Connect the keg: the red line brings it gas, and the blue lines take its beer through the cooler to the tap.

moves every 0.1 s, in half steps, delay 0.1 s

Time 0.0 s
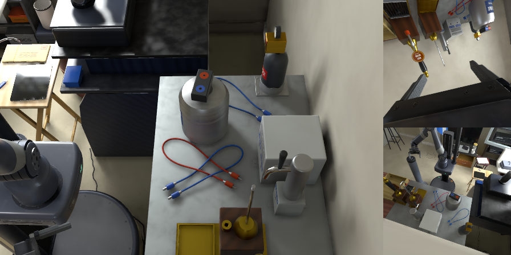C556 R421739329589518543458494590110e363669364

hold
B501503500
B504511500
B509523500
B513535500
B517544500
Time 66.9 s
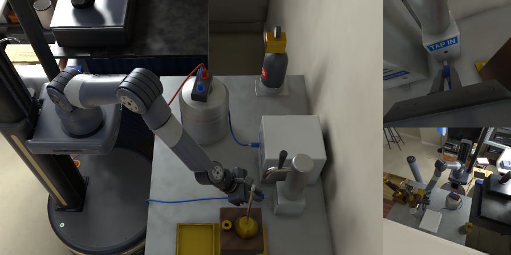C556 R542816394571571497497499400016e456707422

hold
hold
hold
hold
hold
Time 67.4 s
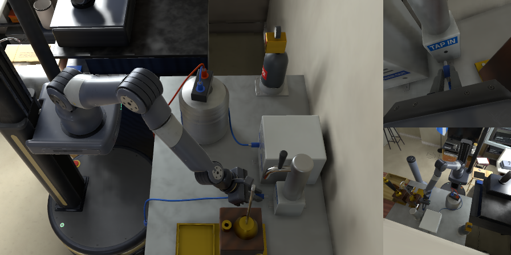C556 R542816394571571497497499400016e456707422

hold
hold
hold
hold
hold
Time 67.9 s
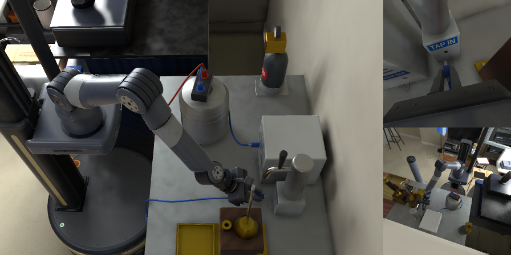C556 R542816394571571497497499400016e456707422

hold
hold
hold
hold
hold
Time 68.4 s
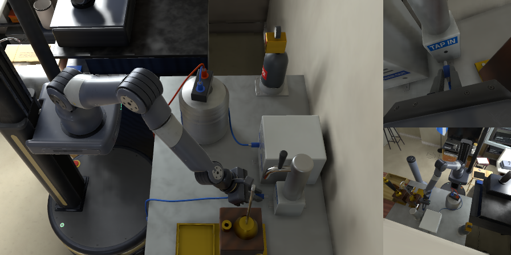C556 R542816394571571497497499400016e456707422

hold
hold
hold
hold
hold
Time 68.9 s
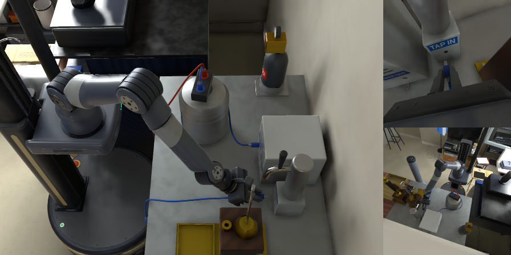C556 R542816394571571497497499400016e456707422

hold
hold
hold
hold
hold
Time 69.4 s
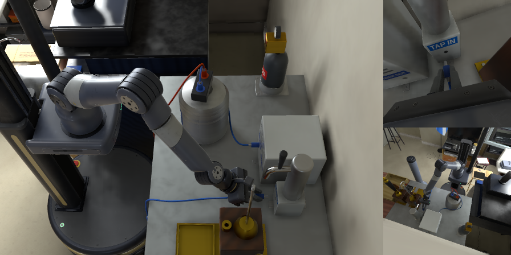C556 R542816394571571497497499400016e456707422

hold
hold
hold
hold
hold
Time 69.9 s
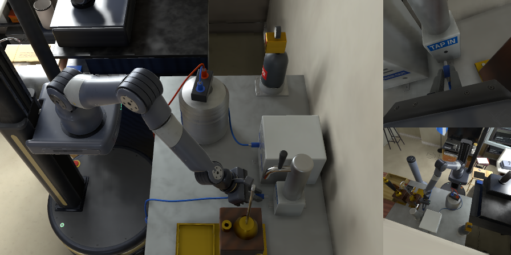C556 R542816394571571497497499400016e456707422

hold
hold
hold
hold
R502496499
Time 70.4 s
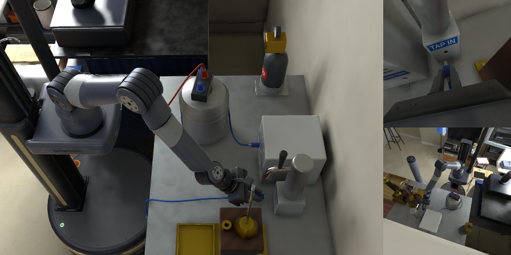C556 R542816394571571497497499400016e456707422

R505494497
R507492496
R508492495
R510492496
R508494497
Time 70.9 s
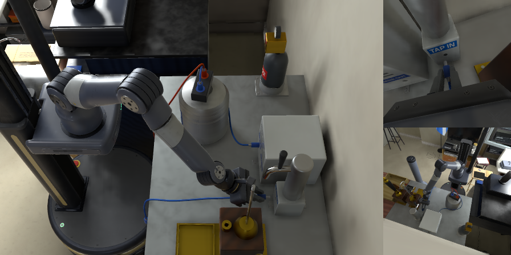C556 R543814393571571497497499400016e456707422

R507492496
R507494496
R508496497
R509498499
R511500498
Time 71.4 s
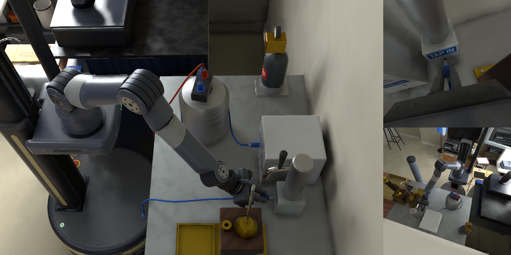C556 R546813392571571497497499400016e456708422

R511500498
R509498499
R510498501501500497500
R512498500
R514498500
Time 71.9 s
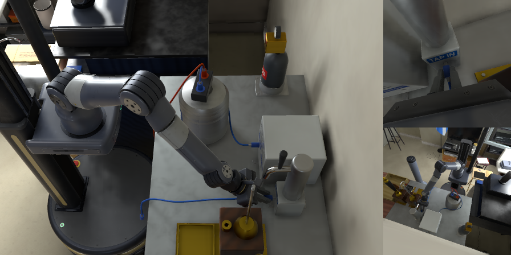C556 R548813392571570497496500400016e457709422

R517496501
R519496500500500496500
R521496499
R523496500
R528494499499500494500
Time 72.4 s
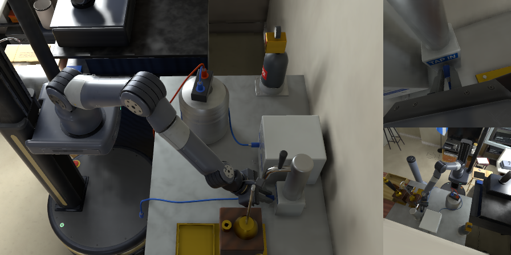C556 R550813391571570497497500400016e458711422

R531494500
R535494499500500493500
R535492499
R537492498499500491500
R542492500
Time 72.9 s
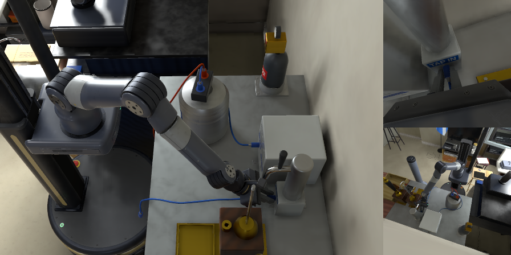C556 R551813391571570498497500400016e459711422

R503502501500500500500
hold
hold
hold
hold
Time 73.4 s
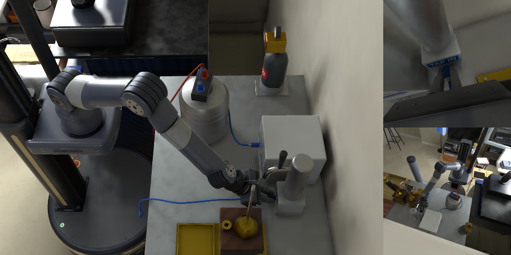C556 R551813391571570497496500400016e459711422

hold
R499502503
R495502503
R494502501
hold
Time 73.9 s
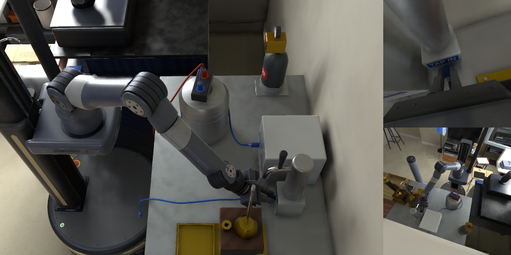C556 R551813391571570497497500400016e458711422

hold
hold
hold
hold
hold
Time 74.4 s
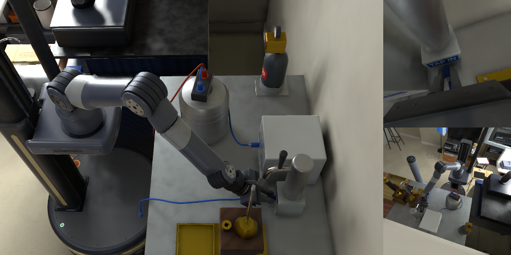C556 R551813391572570498497500400016e458711422

hold
hold
hold
hold
R498498501500500500500
hold
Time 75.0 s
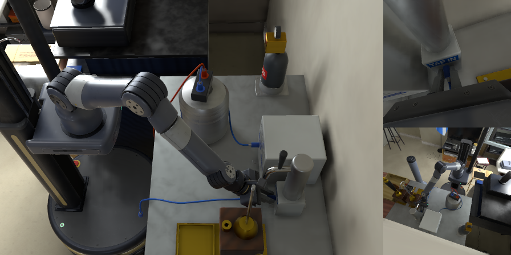C556 R551813391572570498497500400016e458711422

hold
hold
R498498501500500500515
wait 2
R497498499
hold
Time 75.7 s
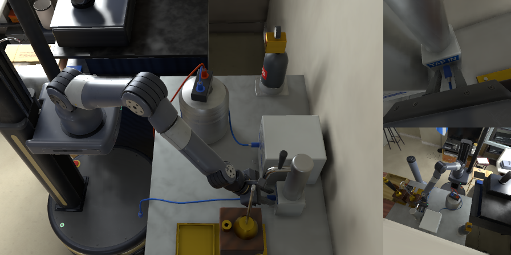C556 R551813392572570498497500400031e458711422

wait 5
R497498502
R497498502501500502500
hold
hold
R488494500
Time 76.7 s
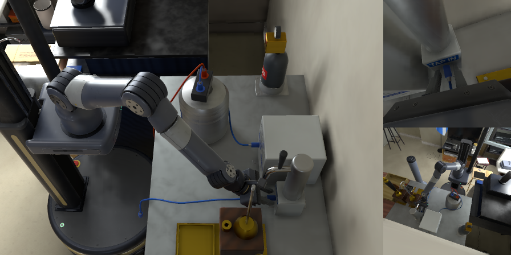C556 R551813392571570498497500400031e458711422

R479486501
R468474506499498503500
R461464510499494506500
R454460517499490513500
R451462524498488520500
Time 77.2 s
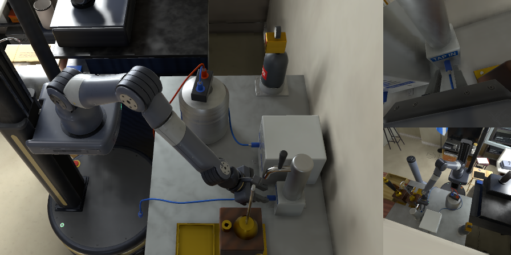C556 R545808393570572499499500400031e454704423

R455470526493490526500
R460478523487492529500
R464480518479494530500
R468482513472498527500
R472482513467498523500
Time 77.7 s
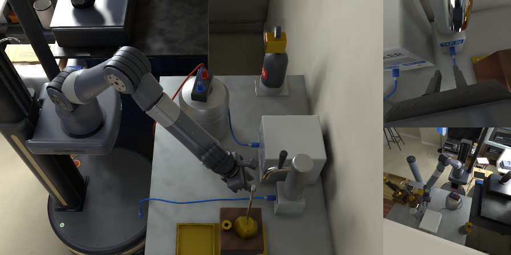C556 R534801398552585497508491401031e449693430

R476484510467498518500
R476488510465498515500
R478488509464498513500
R482490509468496508500
R486490508473496505500
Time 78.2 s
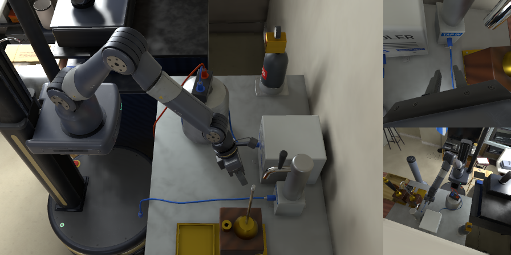C556 R527797402538588470514463408031e448687440

R491492508480496503500
R494494506488498500500
R497498502494498499500
hold
hold
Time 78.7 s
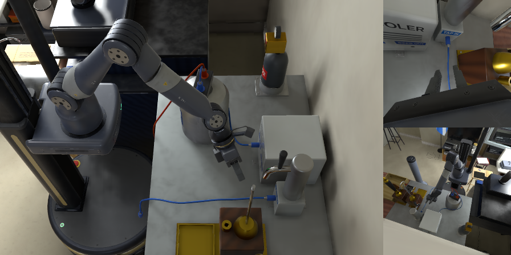C556 R526796404537583458517450415031e448686445

hold
B497498500
B487493500
B473486500
B461480500
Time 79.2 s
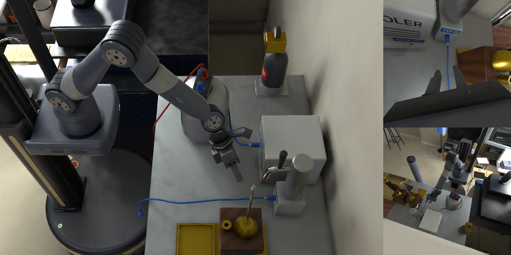C556 R522796402537583458518449416031e445686444

B453476499
B450474499
R497498499 B454476500
B461480500
B470485500
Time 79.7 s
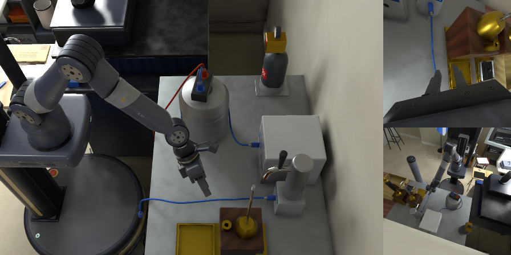C556 R496796390537583458517449415031e421686432

B485492500
hold
hold
hold
hold
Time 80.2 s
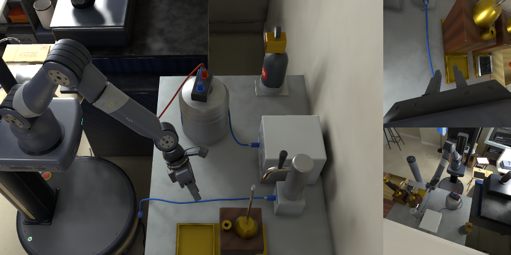C556 R491796388537583458518449416031e413686429

R496500500
R484504505496496505500
R469512510492490514500
R443524519485482526500
R417534526477474535500
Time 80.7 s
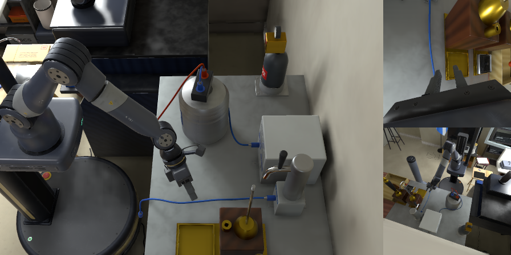C556 R486798389534584457525448419031e413686429

R395542532472468546500
R382544534470464550500
R379546533471464551500
R379548533471464551500
R386556533473462552500
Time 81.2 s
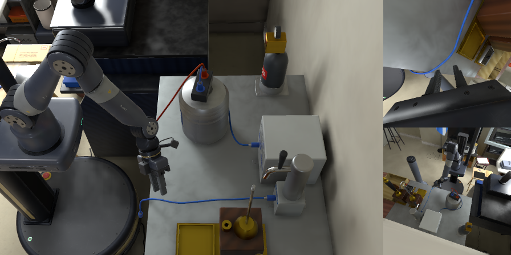C556 R457810398514580442570451448031e414685436

R395564532475460551500
R411576532479456549500
R430588535482450547500
R452598537485444545500
R469608538489440542500
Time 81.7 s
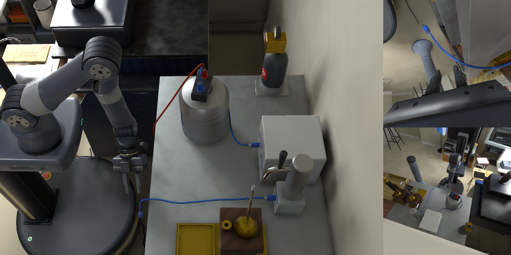C556 R432831407507570429599484494031e429702446

R483614537493440538500
R490608530496446531500
R494596518498456523500
R499576506500470514500
R501544497500484507500
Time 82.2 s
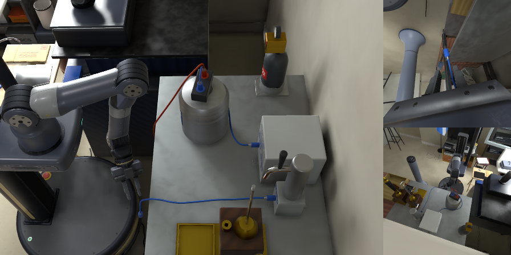C556 R429859414521570432590514541031e443736457

R500522493
R501508494
hold
hold
hold
hold
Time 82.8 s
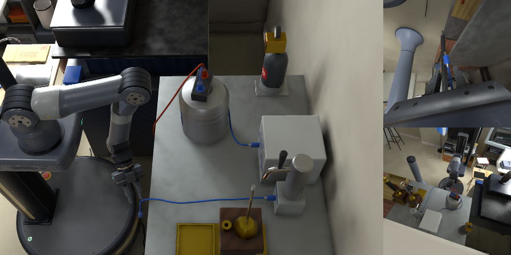C556 R429863413523570433588515546031e444743455

hold
R501500497
hold
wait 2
R501506494503500501500
R503516489504500500500
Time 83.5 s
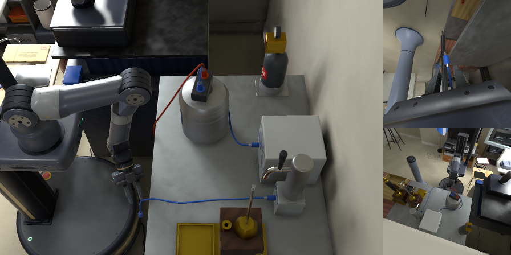C556 R429864413523570433588515546031e444743454

R505528478506502499500
R508536471508502497500
R509538469508500497500
R510536470505500497500
R506528475
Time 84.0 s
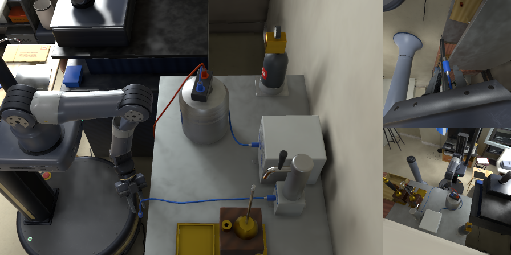C556 R432872406523574437588511546031e445748443

R504522481
R503516486
R502508492
hold
R499500498
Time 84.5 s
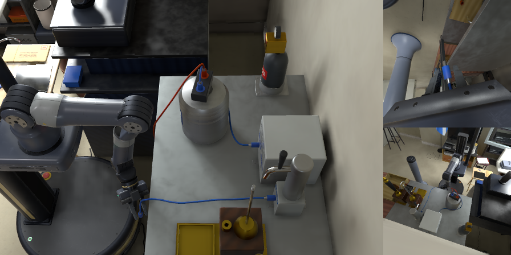C556 R433877402523574437588511546031e444753436

R499500498501500502469
hold
hold
hold
hold
